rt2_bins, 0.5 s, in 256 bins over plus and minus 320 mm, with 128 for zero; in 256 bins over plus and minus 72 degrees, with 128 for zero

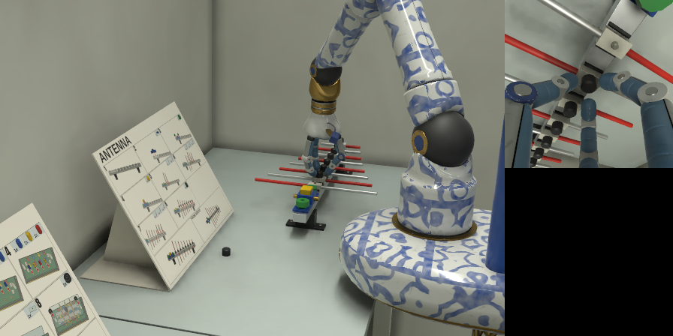R 352 -358 97, 3 -7 -100, 100 0 3, 26, tips 0 -22 147, 18 11 147, -18 10 146. Base. Camera 33 1409 713, 25 -91 -33, -96 -27 2

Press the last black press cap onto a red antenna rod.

0 138 157 142 129 129 128 206 128 128 128 128 128 128 128 128 128 128 128 128
